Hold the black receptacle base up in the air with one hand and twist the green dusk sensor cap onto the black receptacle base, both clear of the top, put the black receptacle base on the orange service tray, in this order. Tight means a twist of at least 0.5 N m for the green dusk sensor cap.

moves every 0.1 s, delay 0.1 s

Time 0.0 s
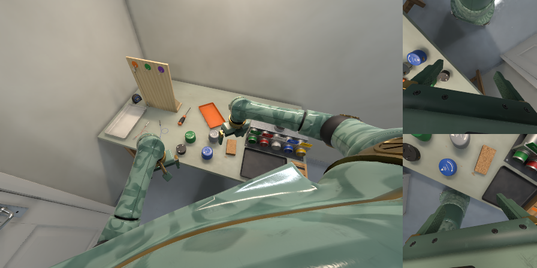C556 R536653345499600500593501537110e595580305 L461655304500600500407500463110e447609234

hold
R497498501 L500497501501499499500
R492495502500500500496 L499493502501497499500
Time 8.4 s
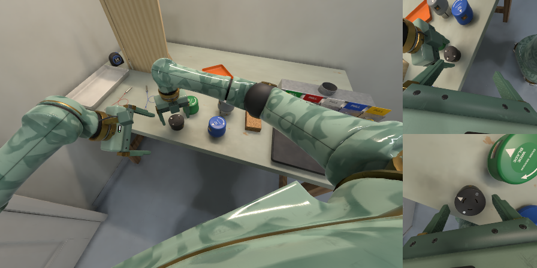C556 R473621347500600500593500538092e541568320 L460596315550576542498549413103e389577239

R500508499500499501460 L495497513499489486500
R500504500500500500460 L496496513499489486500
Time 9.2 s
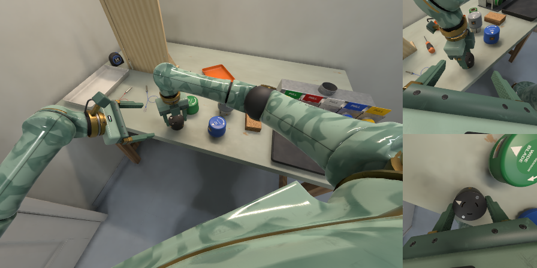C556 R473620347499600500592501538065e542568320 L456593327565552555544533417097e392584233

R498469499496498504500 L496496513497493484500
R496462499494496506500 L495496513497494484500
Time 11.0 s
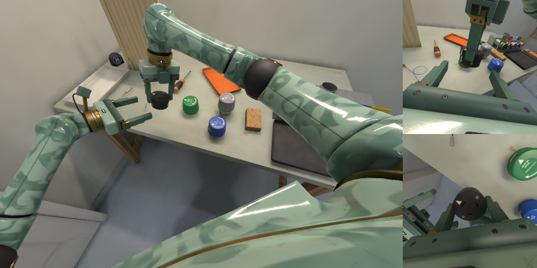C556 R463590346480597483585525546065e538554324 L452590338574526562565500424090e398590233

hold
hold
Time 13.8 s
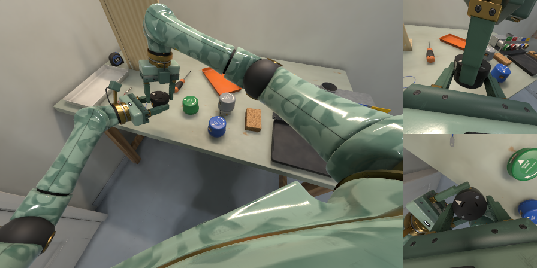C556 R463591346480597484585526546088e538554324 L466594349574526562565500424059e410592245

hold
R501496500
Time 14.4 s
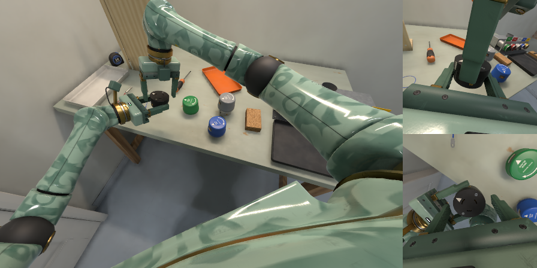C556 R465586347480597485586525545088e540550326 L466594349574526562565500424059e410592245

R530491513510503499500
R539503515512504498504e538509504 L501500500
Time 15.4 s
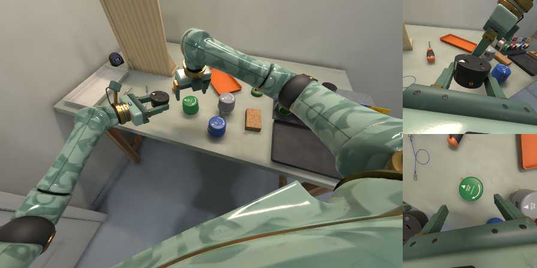C556 R490602364486595527592502539100e563566323 L466594350574526562565500424059e410592245

R499510504504501500500
R499506502502500500503
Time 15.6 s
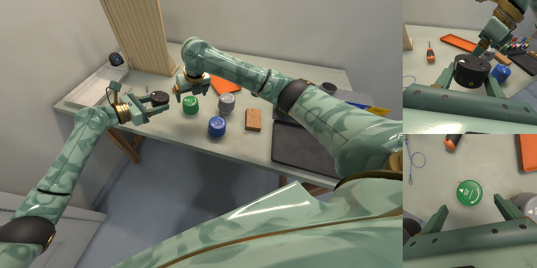C556 R489605366487594531592501538100e563567322 L466594349574526562565500424059e410592245

hold
hold
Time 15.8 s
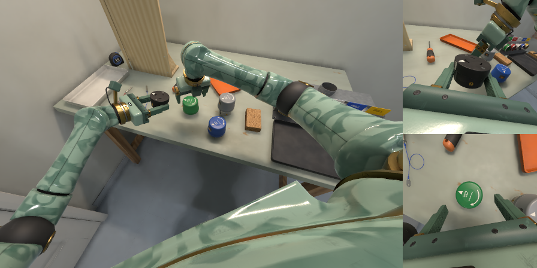C556 R489606366487594531592500538103e563567322 L466594349574526562565500424059e410592245

hold
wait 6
R499503501
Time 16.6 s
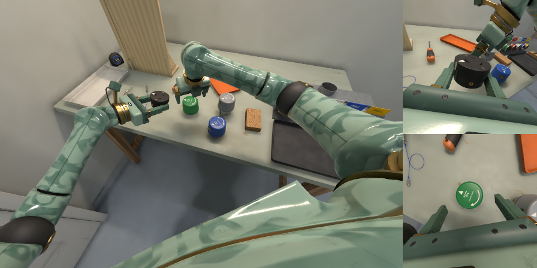C556 R489606366486594531592501538103e563567322 L466594349574526562565500424059e410592245

R498508502
R497516504
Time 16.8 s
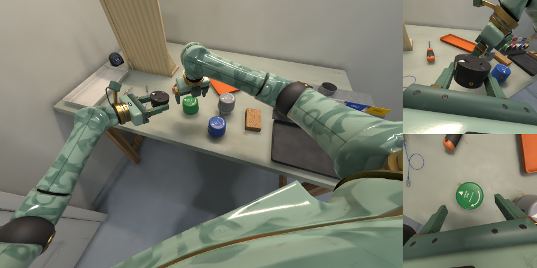C556 R489608367487594531592501538103e562568322 L466594349574526562565500424059e410592245

R496522507
R497522507
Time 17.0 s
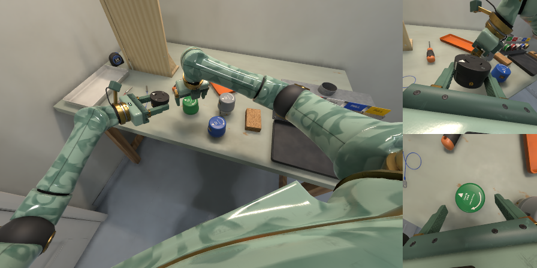C556 R488613368487594531592500538103e561570321 L466594349574526562565500424059e410592245

R498518506
R499513504
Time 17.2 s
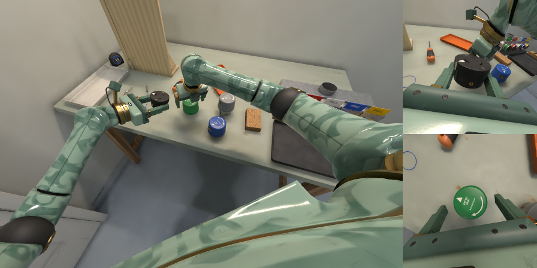C556 R487617370487594531592500538103e560572320 L466594349574526562565500424059e410592245

R499507502
R499503501
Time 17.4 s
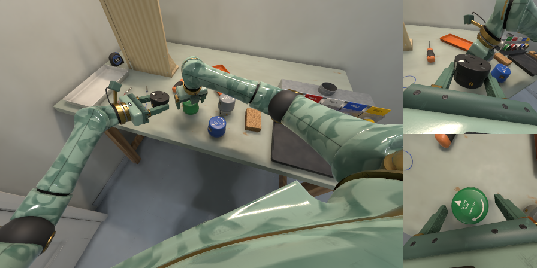C556 R487619370487594531592501538103e559572320 L466594349574526562565500424059e410592245

hold
hold
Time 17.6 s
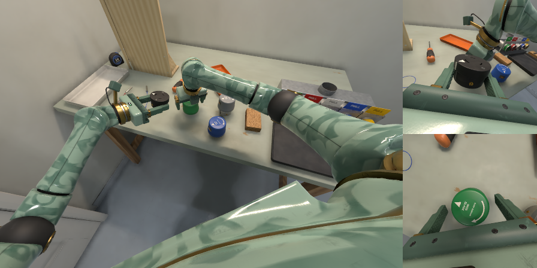C556 R487620371487594531592500538103e559572320 L466594349574526562565500424059e410592245

R500499499500500500460
R500499499500500500460
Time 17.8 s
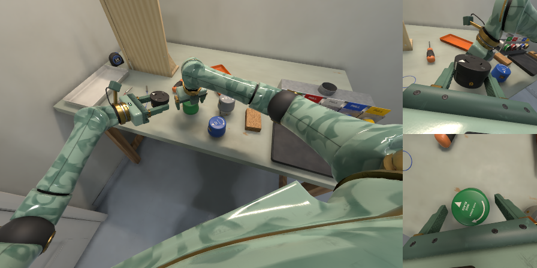C556 R487620371487594531592500538082e559572320 L466594349574526562565500424059e410592245

R500499499500500500460
R500499500501500500490
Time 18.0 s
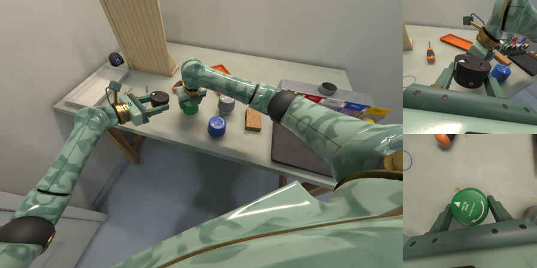C556 R487620370487594531592500538073e559572320 L466594349574526562565500424059e410592245

R500498500501500500490
R501494499500500500490
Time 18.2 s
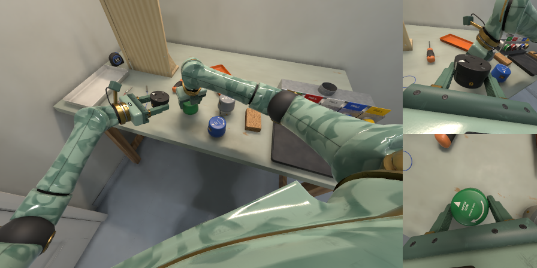C556 R487619371487594532592500538073e559573320 L466594349574526562565500424059e410592245

R501487499
R500478500499501501500
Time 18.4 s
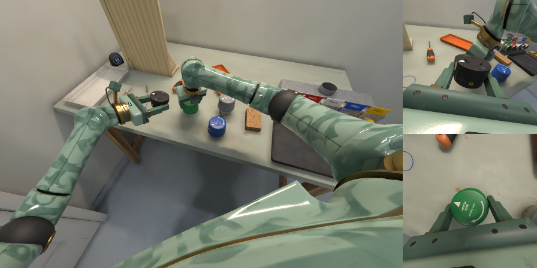C556 R487617370487594532592500538073e559572320 L466594349574526562565500424059e410592245

R499469500498501502500
R499460499497501503500
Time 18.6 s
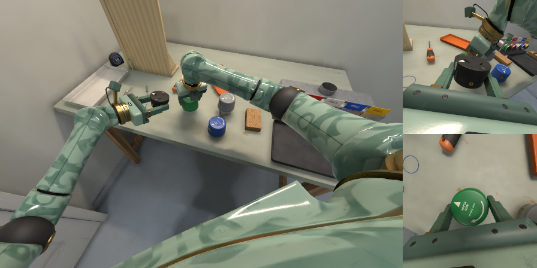C556 R487610370485594531593502537073e559569322 L466594349574526562565500424059e410592245

R499454498497502504500
R498451497496502504500
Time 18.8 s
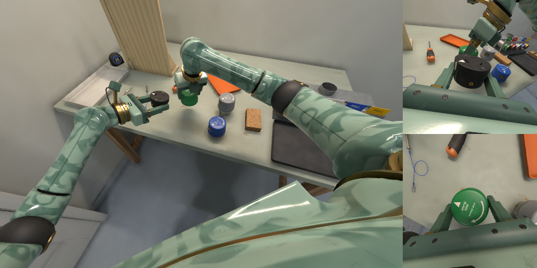C556 R486600370483594529593506536073e560565324 L466594349574526562565500424059e410592245

R496450496496502504500
R491451492496502505500
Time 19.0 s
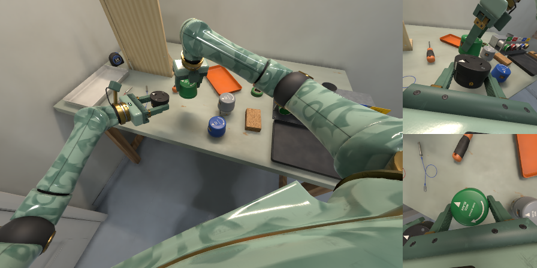C556 R486589369480594526593510534073e560559326 L466594349574526562565500424059e410592245

R486455487495502505500
R479464480495502504500
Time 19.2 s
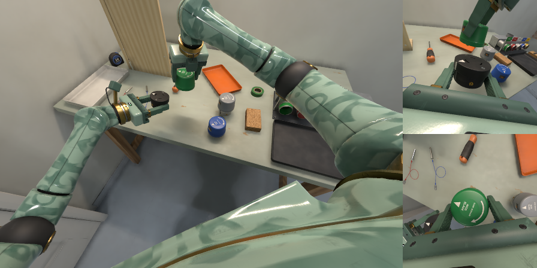C556 R483580367477594523593515533073e558554327 L466594349574526562565500424059e410592245

R473475474496502504500
R471486472497502504500
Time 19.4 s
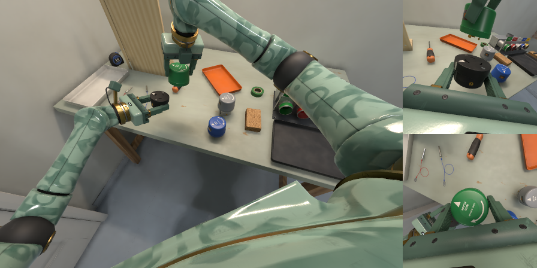C556 R477574361474594521593519531073e554550328 L466594349574526562565500424059e410592245

R474495474497501503500
R479501479497500503500
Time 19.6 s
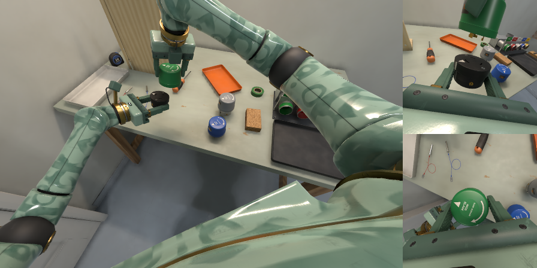C556 R471573355473594519593521529073e551549328 L466594349574526562565500424059e410592245

R484504484498501502500
R490506490499501501500
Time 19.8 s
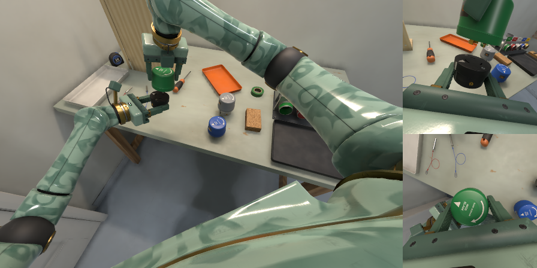C556 R467574352471594517593523528073e549550328 L466594349574526562565500424059e410592245

R495506494
R498503497
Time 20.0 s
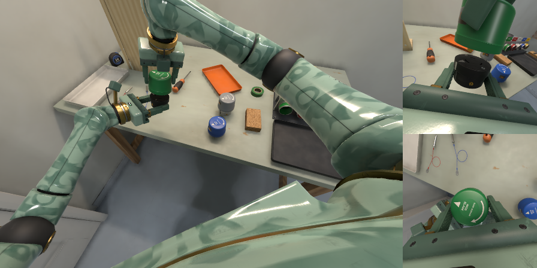C556 R466575350471594517593524528073e548551327 L466594349574526562565500424059e410592245

hold
hold
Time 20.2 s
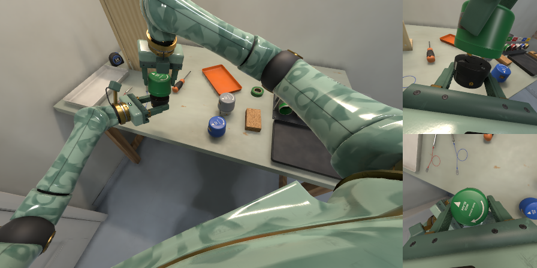C556 R466576350471594517593524528073e548551327 L466594349574526562565500424059e410592245

hold
R500501500
R499503500
R499504499500500501500
